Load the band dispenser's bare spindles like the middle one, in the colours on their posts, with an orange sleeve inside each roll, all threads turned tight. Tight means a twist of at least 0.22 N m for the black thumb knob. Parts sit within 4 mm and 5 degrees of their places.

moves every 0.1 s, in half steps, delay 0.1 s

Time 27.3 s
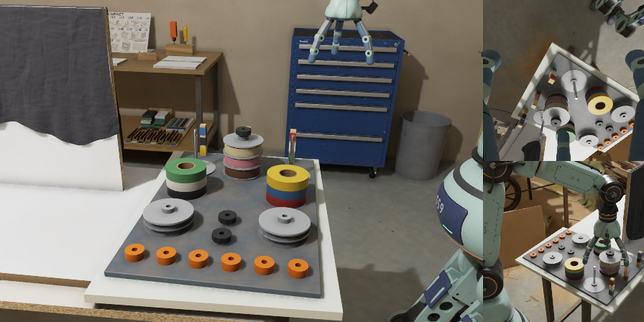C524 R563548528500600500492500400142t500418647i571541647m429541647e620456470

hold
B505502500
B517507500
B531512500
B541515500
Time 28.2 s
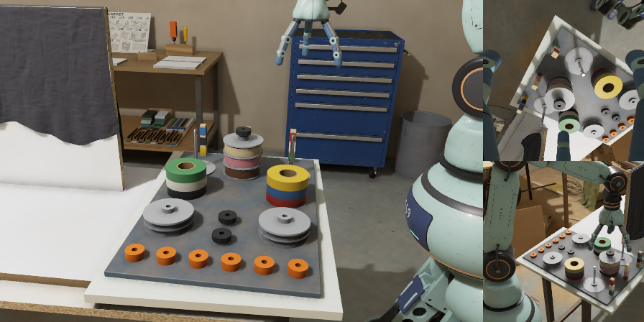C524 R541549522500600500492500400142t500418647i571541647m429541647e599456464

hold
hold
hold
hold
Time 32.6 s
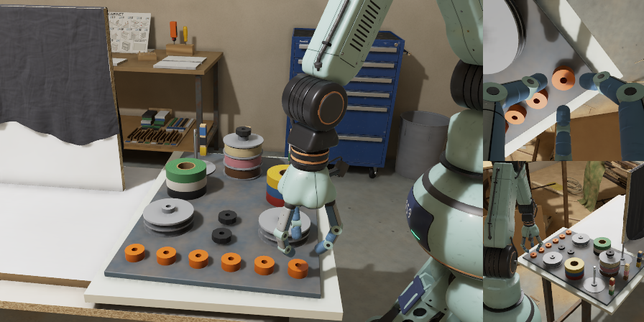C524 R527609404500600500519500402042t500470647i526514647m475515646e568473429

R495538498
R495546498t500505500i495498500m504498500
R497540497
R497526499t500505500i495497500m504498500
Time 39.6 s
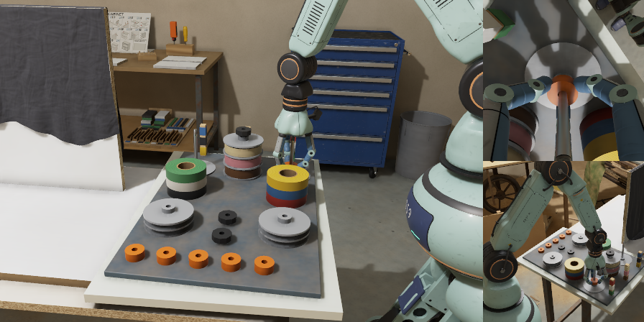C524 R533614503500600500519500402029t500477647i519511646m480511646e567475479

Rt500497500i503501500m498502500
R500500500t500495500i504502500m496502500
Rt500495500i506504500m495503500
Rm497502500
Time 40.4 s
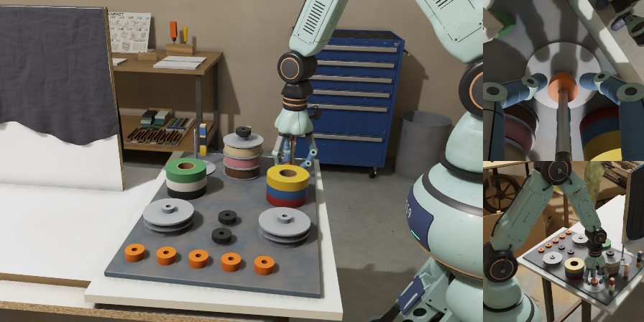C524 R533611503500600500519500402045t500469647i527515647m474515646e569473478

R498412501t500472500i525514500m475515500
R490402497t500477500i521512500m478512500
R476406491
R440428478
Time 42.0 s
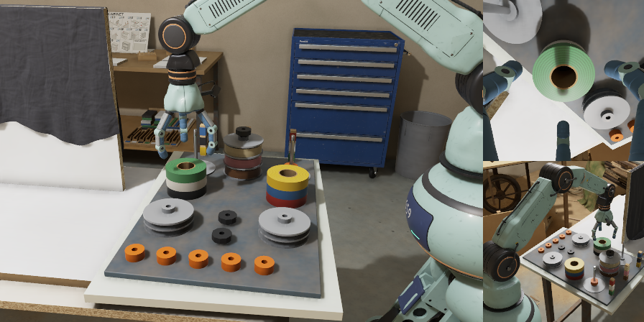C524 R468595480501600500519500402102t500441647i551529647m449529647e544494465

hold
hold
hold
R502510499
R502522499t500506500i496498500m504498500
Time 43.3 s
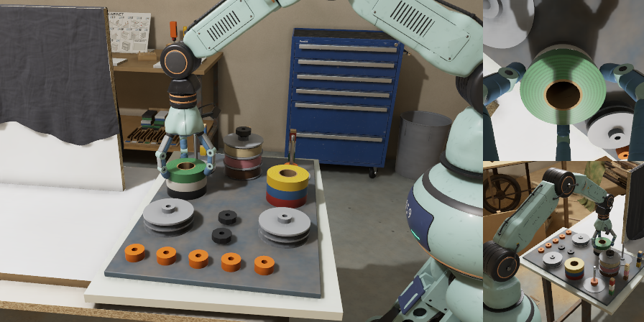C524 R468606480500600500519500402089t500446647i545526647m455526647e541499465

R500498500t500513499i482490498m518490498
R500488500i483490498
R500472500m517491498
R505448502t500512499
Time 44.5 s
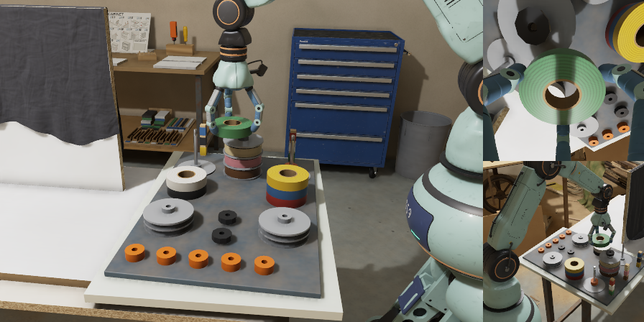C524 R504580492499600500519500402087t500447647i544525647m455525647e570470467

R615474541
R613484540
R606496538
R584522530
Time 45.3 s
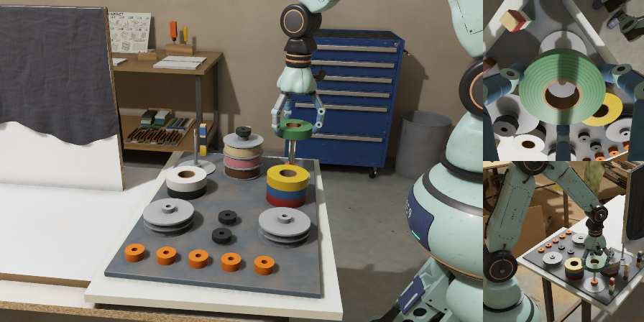C524 R533594502500600500519500402087t500447647i544525647m455525647e580465471

R500580500500500500500
R502556499
R500532500
R500514500
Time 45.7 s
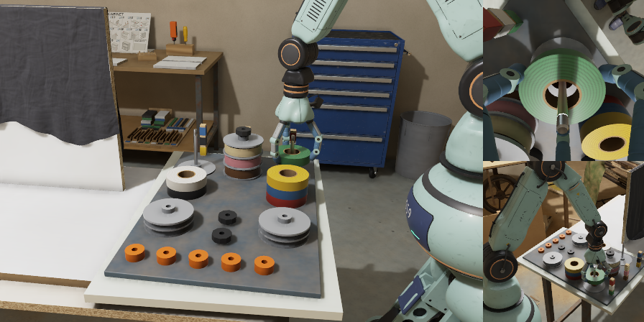C524 R533607502500600500519500402087t500447647i544525647m455525647e572471476

hold
hold
hold
R500502500
R500506500
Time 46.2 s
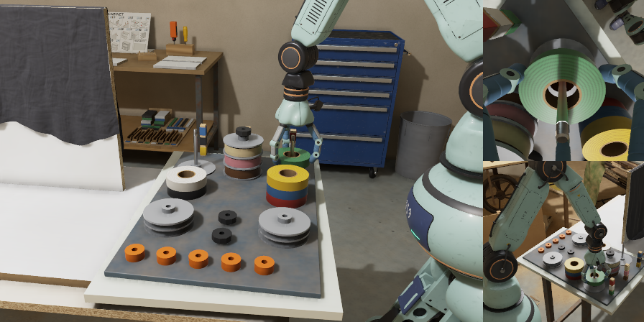C524 R533608502500600500519500402087t500447647i544525647m455525647e571471476

R500512500
R500518500
R502524499
R500528500
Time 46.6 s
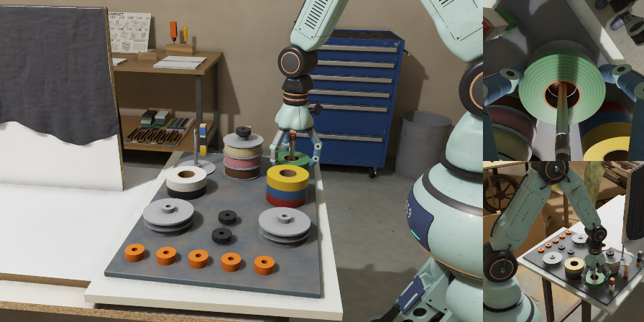C524 R533612502500600500519500402087t500447647i544525647m455525647e569474478

R500524500
R500518500t500509500i487494499m513494499
R500510500t500503500i496498500m505498500
R500506500t500499500i501501500m499500500
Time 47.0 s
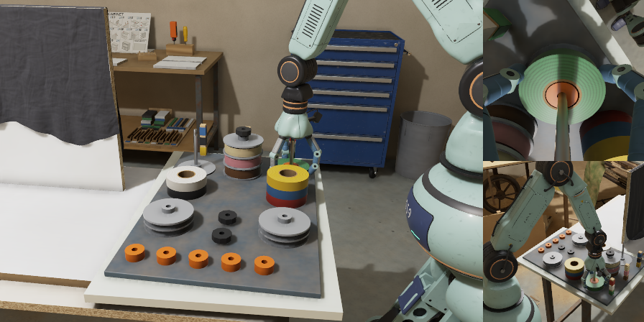C524 R533616502500600500519500402089t500446647i545526647m455526647e566476479

Rt500497500i503501500m497501500
Rt500495500i504502500m496502500
Rt500493500i507504500m494504500
Rt500496500i505503500m496503500
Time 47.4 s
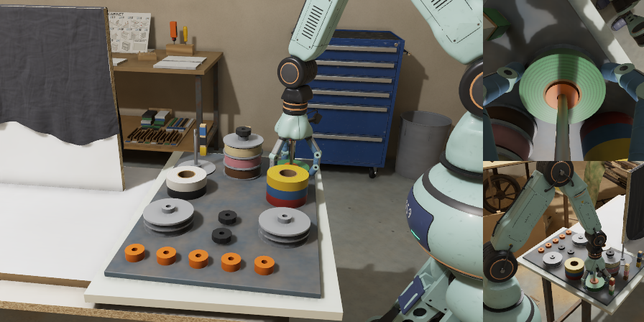C524 R533616502500600500519500402098t500441647i549528647m451528647e566476479

Rt500499500
R500498500
R500486500
R500468500t500509500i495497500m505498500
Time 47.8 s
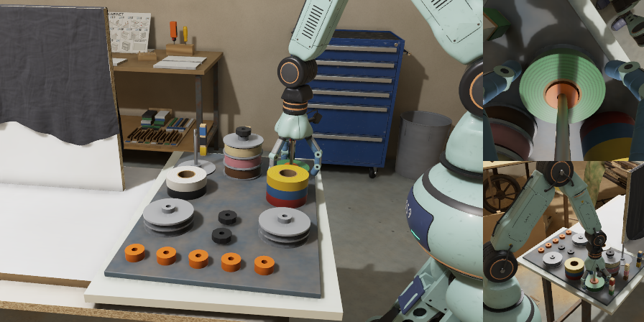C524 R533615502500600500519500402102t500440647i552529647m449529647e567476479

R500438500t500514500i490494500m510495500
R499412498i490494500m510495500
R499402490i490494500m510494500
R498408475i490494500m510494500
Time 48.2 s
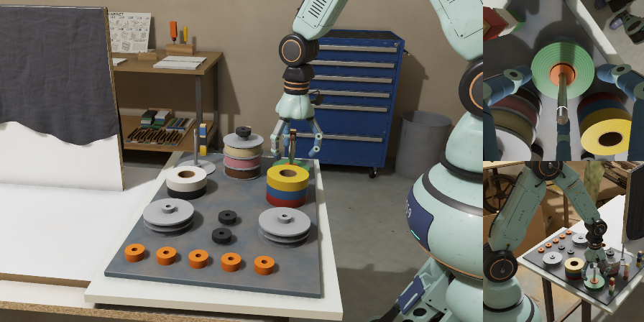C524 R533595501499600500519500402076t500454647i540523647m460523647e577466472

R490434440t500511500i489494500m510494500
R484460404t500511500i489494500m511494500
R480488380t500512500i489494500m511494500
R481504371t500512500i491495500m510494500
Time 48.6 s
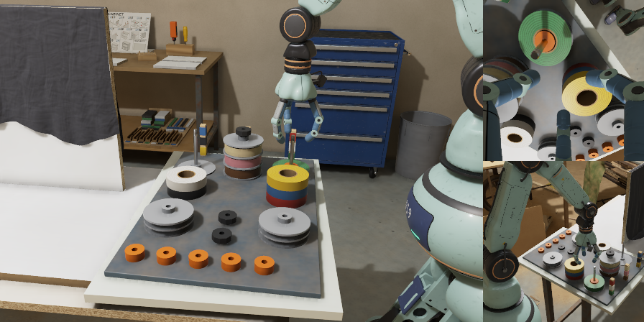C524 R529588480500600501519501402049t500466647i528516647m472516647e584461462

R481512369t500505499i495497498m505497498
R480514367t500504500i497498500m503498500
R478516368t500503499i495497499m505497499
R480518372t500509498i490494497m510494497
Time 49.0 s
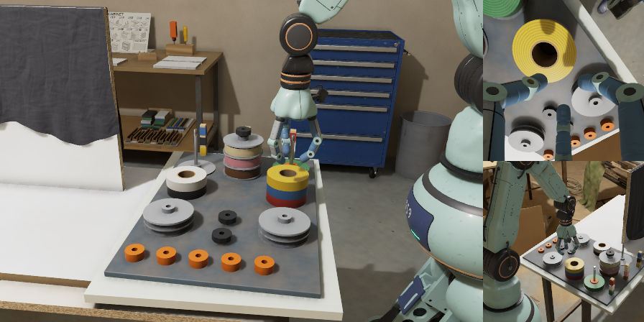C524 R525591451500600501519501402036t500472646i522512646m478513646e582462453

R482530386t500502499i497499499m503498499
R486542408t500499501i503502501m497502501
R490542444
R496534476t500499501
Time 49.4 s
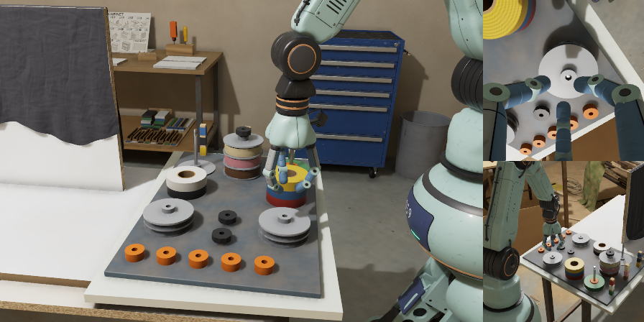C524 R522599435500600500519500402036t500473647i522513646m478513646e574466445

R500520494
hold
hold
hold
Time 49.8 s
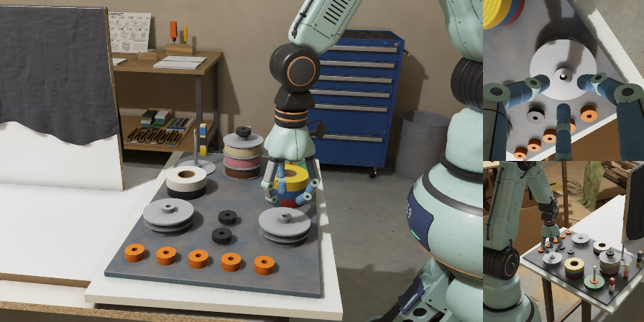C524 R522600434500600500519500402037t500474647i523513646m477513647e572467445

R498510501
R498522501
R499536503
R501544502t500505500i496498500m504497500
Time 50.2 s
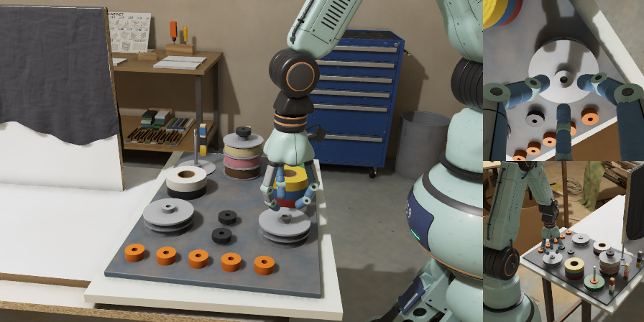C524 R522606435500600500519500402036t500474647i523513646m477513647e569469444

R500538500
R500526500t500505500i496498500m504497500
R500512500t500505500i496497500m505498500
Rt500505500i496497500m504498500
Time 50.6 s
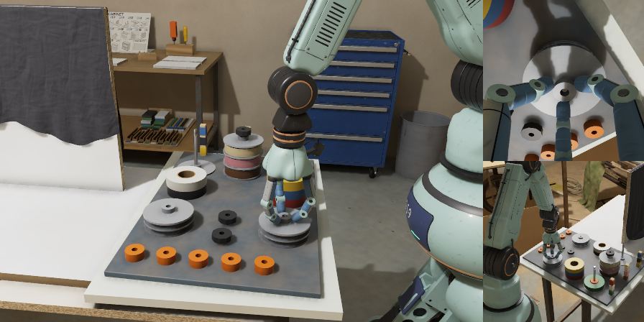C524 R522611435500600500519500402026t500480647i519511647m481511647e564472444

Rt500505500i496497500m504498500
Rt500501499i497499499m503499499
R500500500t500505497i492496496m508496496
R500490500t500509495i487493493m513493493
R501474502t500511495i486492492m514492492
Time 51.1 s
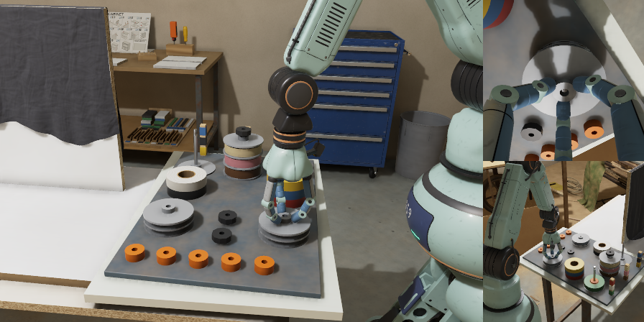C524 R522610435500600500519500402022t500482646i517510646m483510646e565472444

R501450510
R505434526i487493493m513493493
R507432559
R513440588m513493494
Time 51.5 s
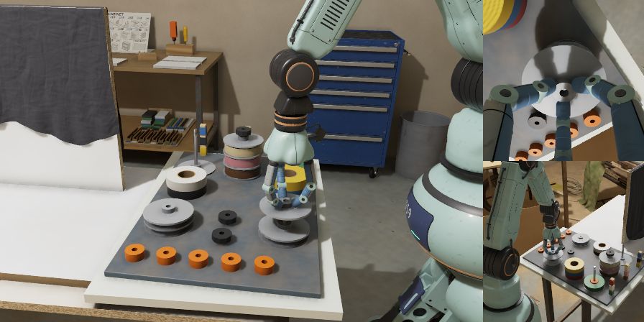C524 R523599439500600500519500402021t500482646i517510646m484509646e575465448

R515456607
R517468617
R518476621
R518478621
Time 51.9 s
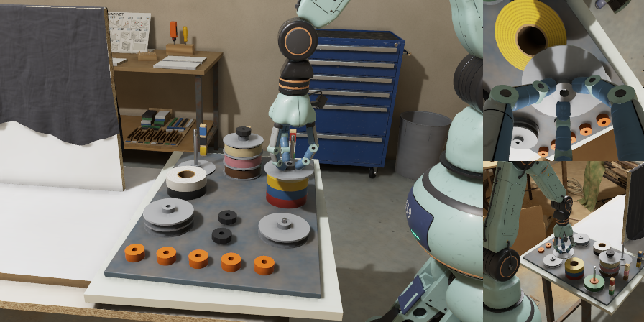C524 R527589465500600499519499402021t500482646i517510646m483509646e583461456

R518478621
R517478619
R516480611
R515484600
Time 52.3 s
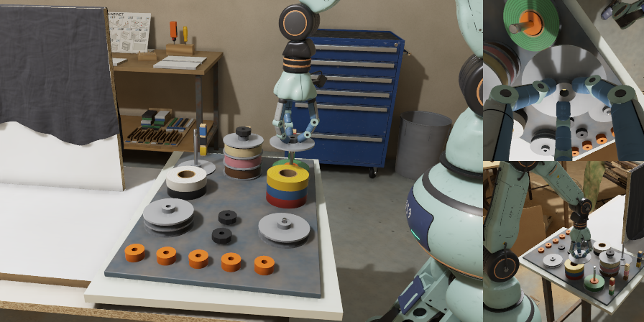C524 R530585488500600499519499402021t500482646i517510646m483509646e586460464

R512496578
R507510552
R503518527
R501520508
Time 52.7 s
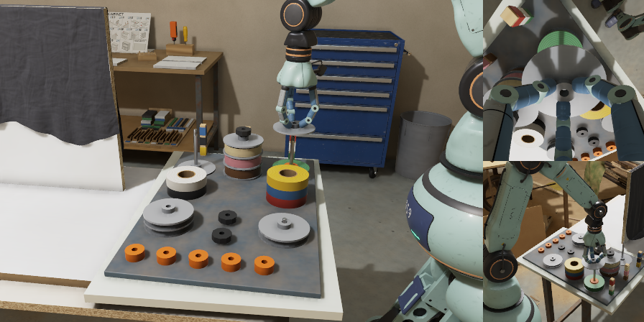C524 R533586503500600499519499402021t500482646i517510646m483509646e585462469

R500514500
hold
hold
hold
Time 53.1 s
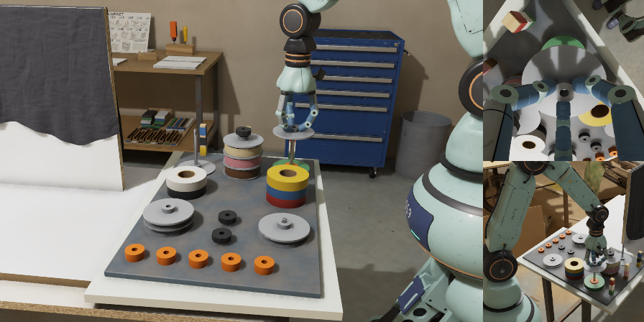C524 R533587503500600500519500402021t500482646i517510646m483509646e584463469

R500502500
R500506500
R498510501
R498512501
R500512500
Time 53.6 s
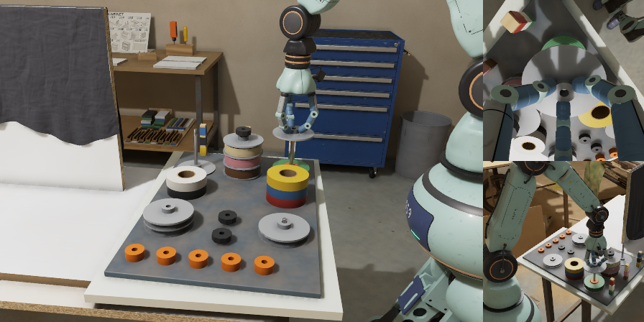C524 R533589503500600500519500402021t500482646i517510646m483509646e582463470

R502510499
R500510500
R500512500
R500512500
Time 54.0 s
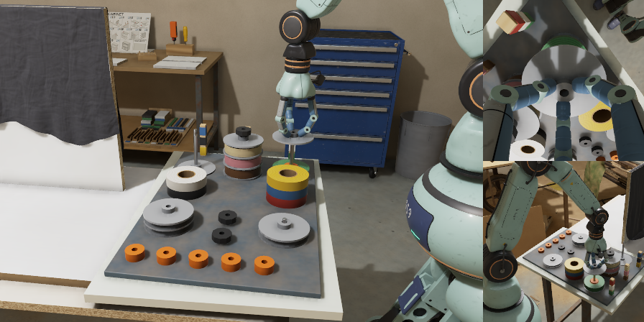C524 R533592503500600500519500402021t500482646i517510646m483509646e581464471

R500510500
R500508500
hold
hold
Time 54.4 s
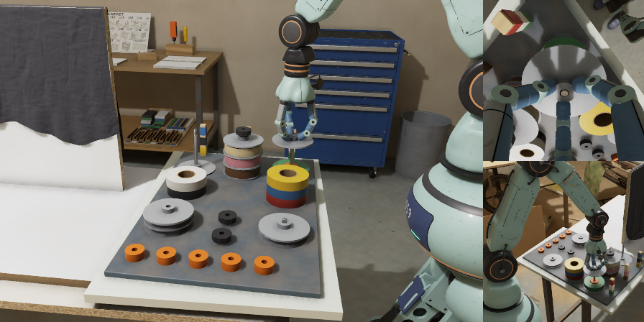C524 R533594503500600500519500402021t500482646i517510646m483509646e580465471

hold
R500506500
R500518500
R500534500
R500550500
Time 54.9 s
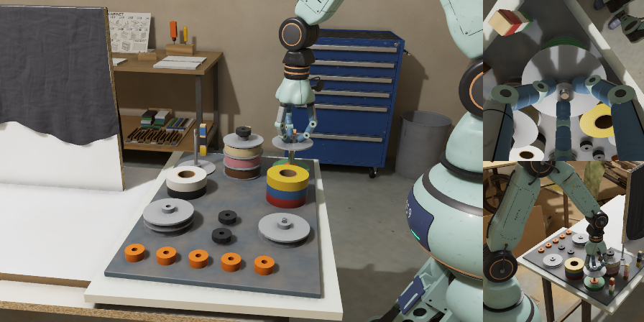C524 R533598503500600500519500402021t500482646i517510646m483509646e577467473

R500554500
R501554497
R501540497
R500524500t500508497i491494496m510494496
